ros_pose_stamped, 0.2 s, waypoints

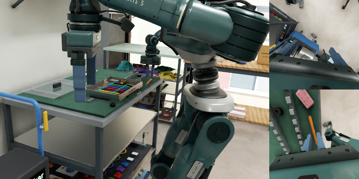R 173 -429 888, 0 -1 -100, -96 27 0, 18. L 360 479 1089, 0 0 -100, 0 100 0, 110. Base. Camera 255 996 1251, 0 -95 -30, -100 -2 4
right_pose: {position: {x: 0.1731, y: -0.4287, z: 0.8879}, orientation: {x: 0.604, y: -0.797, z: 0.003, w: 0.002}}
right_gripper: {position: 0.0176}
left_pose: {position: {x: 0.3598, y: 0.4785, z: 1.0889}, orientation: {x: 0.000, y: 1.000, z: 0.000, w: 0.000}}
left_gripper: {position: 0.1100}
base: {forward: 0.0000, left: 0.0000, turn_left: 0.000}

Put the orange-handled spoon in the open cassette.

right_pose: {position: {x: 0.1734, y: -0.4286, z: 0.8712}, orientation: {x: 0.608, y: -0.794, z: 0.000, w: 0.004}}
left_pose: {position: {x: 0.3600, y: 0.4784, z: 1.0890}, orientation: {x: 0.000, y: 1.000, z: 0.000, w: 0.000}}
base: {forward: 0.0003, left: 0.0001, turn_left: 0.000}
